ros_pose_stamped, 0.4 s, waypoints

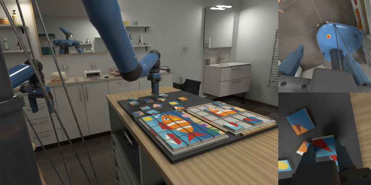R 598 -304 922, 0 0 -100, 90 43 0, 47. L 235 217 911, 0 0 -100, 0 -100 0, 94. Base. Camera -368 -460 1172, 93 25 -25, 25 -97 -6
right_pose: {position: {x: 0.5975, y: -0.3043, z: 0.9218}, orientation: {x: 0.536, y: 0.844, z: -0.001, w: 0.002}}
right_gripper: {position: 0.0469}
left_pose: {position: {x: 0.2354, y: 0.2172, z: 0.9108}, orientation: {x: 1.000, y: -0.001, z: 0.000, w: 0.002}}
left_gripper: {position: 0.0940}
base: {forward: 0.0000, left: 0.0000, turn_left: 0.000}

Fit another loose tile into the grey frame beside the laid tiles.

right_pose: {position: {x: 0.5269, y: -0.3857, z: 0.9286}, orientation: {x: 0.766, y: 0.642, z: -0.012, w: 0.008}}
right_gripper: {position: 0.0359}
left_pose: {position: {x: 0.2351, y: 0.2167, z: 0.9113}, orientation: {x: 1.000, y: -0.001, z: 0.000, w: 0.002}}
base: {forward: 0.0002, left: 0.0001, turn_left: 0.000}
